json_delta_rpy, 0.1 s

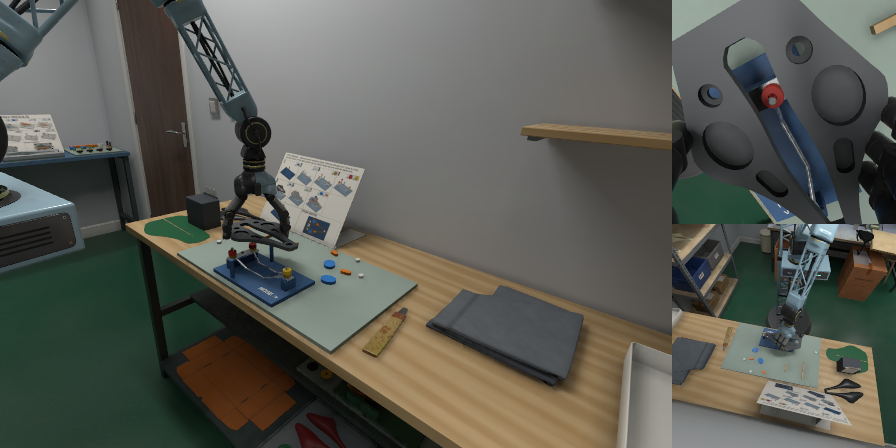R 626 -40 131, 0 0 -100, 80 -60 0, 136, tips 0 -85 176, 30 81 179, 0 75 178, -30 75 178. Base. Camera -36 -726 514, 79 50 -36, 55 -84 4

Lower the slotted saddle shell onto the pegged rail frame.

{"arm": {"position": {"x": -11.6, "y": -7.3, "z": -3.7}, "grip": 0.80, "thumb": {"thumb_x": 0.0, "thumb_y": 1.2, "thumb_z": 0.5}}}
